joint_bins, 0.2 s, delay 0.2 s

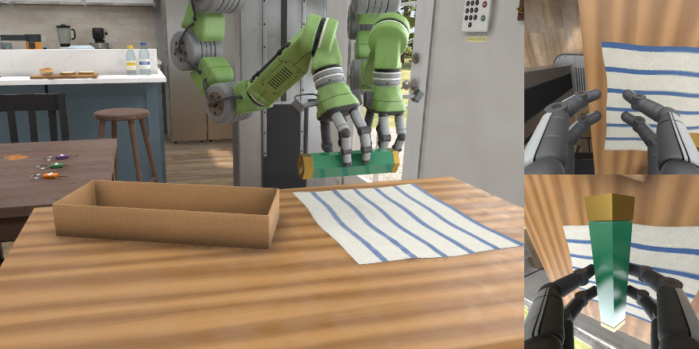R joints -33 -33 66 93 129 127 -16, 433 -7 111, 40 15 -90, -91 0 -41, 39, tips 18 -28 146, 18 27 146, -18 27 146, -18 -27 147. L joints -16 -65 83 99 106 163 -57, 294 128 90, 0 1 -100, 100 1 0, 30, tips 18 23 147, 18 -23 147, -18 -23 147, -18 23 147. Torso joints 704. Base. Camera 1272 -360 340, -94 20 -28, 21 98 0

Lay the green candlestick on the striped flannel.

132 126 127 131 131 127 126 48 128 128 128 128 128 128 128 128 128 128 128 128 123 129 130 125 125 130 131 61 128 128 128 128 128 128 128 128 128 128 128 128 128 126 153 128
